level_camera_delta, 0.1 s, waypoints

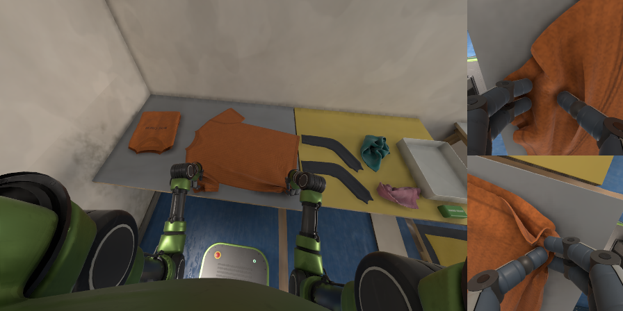R 288 811 333, 1 100 -1, 22 -1 -98, 0, tips 0 -6 141, 12 7 144, -12 7 144. L -193 836 385, -1 100 -4, 33 4 94, 27, tips 0 22 145, 12 -22 147, -12 -22 147. Base. Head 8 56. Camera 854, 0 83 56, 100 0 0

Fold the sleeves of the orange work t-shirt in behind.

R499500500501499501500t500521487i500483491m500481491 L499502499499500500473t500469485i500527490m500526490 B500500500 E501500
